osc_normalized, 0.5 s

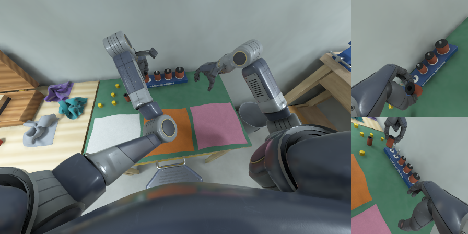R 506 -210 962, 0 1 -100, 87 49 0, 70, tips 15 4 125, 24 89 125, 6 89 125, -10 40 66, -22 39 59. L 606 79 972, -1 0 -100, -98 18 1, 25, tips 16 -25 124, 24 -65 125, 6 -64 125, -10 -43 56, -22 -42 51. Base. Head -8 61. Camera 99 -11 1394, 48 -7 -87, -14 -99 0

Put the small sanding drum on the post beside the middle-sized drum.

[0.000, 0.000, 0.000, 0.000, 0.000, 0.000, -0.46, 0.000, 0.000, 0.000, 0.000, 0.000, 0.000, 0.000, 0.000, 0.000, 0.000, 0.000, 0.000, 0.000, 0.000, 0.000, 0.496, 0.025, -0.001, -0.010, 0.000, -0.016, 0.80, 0.007, -0.038, -0.013, -0.006, 0.017, -0.006, -0.001, 0.017, -0.008, 0.000, 0.000, 0.000, 0.000, 0.000, 0.000, 0.000, 0.000, 0.000, 0.000, 0.000]
